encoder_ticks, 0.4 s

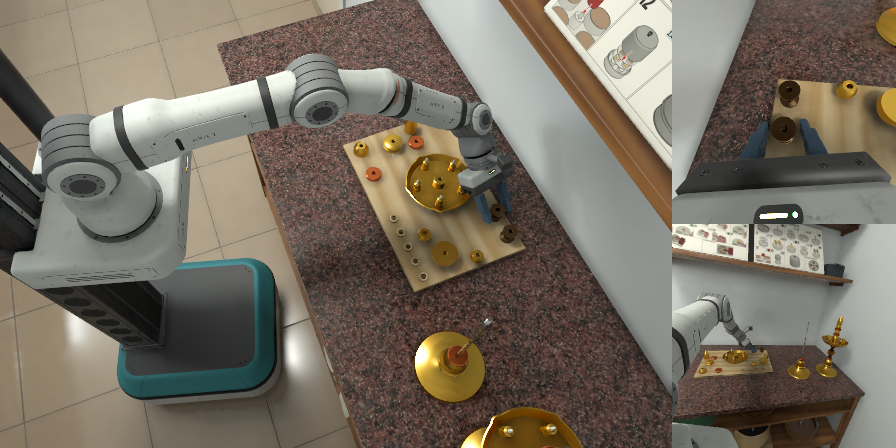R joints -11 80 47 -53 53 -75, 837 2 32, 31 -59 -75, -88 -47 1, 45. Torso joints 605. Base. Camera 456 -515 1060, 2 45 -89, 100 -8 -2
1927,2957,2577,1449,2653,1197,45,605,0,0,2048

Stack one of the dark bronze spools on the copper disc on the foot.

1927,2962,2572,1449,2653,1196,20,605,0,0,2048
